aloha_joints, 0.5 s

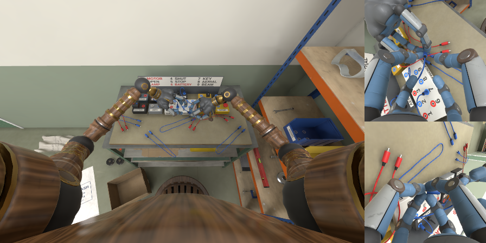R joints 63 43 -93 100 81 -69 -14, 610 -71 147, 0 71 -71, 71 50 50, 8, tips 0 -12 175, 15 -3 176, -3 16 176, -9 0 173. L joints 55 43 -86 106 77 -73 43, 611 10 216, 0 -70 -71, -100 0 0, 58, tips 0 38 179, 39 0 179, 0 -39 179, -38 0 179. Torso joints 571. Base. Head 0 60. Camera 104 0 919, 50 0 -87, 0 -100 0
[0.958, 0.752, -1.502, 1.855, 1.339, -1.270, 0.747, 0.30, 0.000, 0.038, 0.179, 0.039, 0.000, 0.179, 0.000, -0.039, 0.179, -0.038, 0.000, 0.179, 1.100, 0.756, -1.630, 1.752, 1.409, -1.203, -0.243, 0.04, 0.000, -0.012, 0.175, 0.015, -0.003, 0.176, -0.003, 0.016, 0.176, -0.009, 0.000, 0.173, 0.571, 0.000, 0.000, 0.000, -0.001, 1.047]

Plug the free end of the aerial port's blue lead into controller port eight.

[0.833, 0.744, -1.521, 1.785, 1.239, -1.233, 0.803, 0.29, 0.000, 0.038, 0.179, 0.039, 0.000, 0.179, 0.000, -0.039, 0.179, -0.039, 0.000, 0.179, 1.100, 0.756, -1.631, 1.752, 1.409, -1.202, -0.244, 0.00, 0.000, -0.011, 0.174, 0.007, 0.001, 0.171, 0.001, 0.007, 0.171, -0.007, 0.000, 0.171, 0.571, 0.000, 0.000, 0.000, 0.001, 1.048]
